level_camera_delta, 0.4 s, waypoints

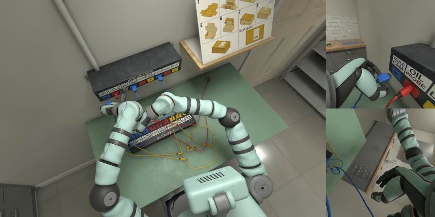R -172 687 277, -84 50 21, -25 0 -97, 23, tips 12 21 105, 18 57 105, 3 57 105. L -273 660 373, -22 70 68, 94 -2 33, 8, tips 15 -24 92, 15 -51 93, 5 -38 53. Base. Camera 1806, -3 88 47, 100 3 0

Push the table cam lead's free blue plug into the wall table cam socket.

R500500500500500500501t500500500i500500500m500500500 L494501512493498500492t503475483i506525478m500500500 B500500500
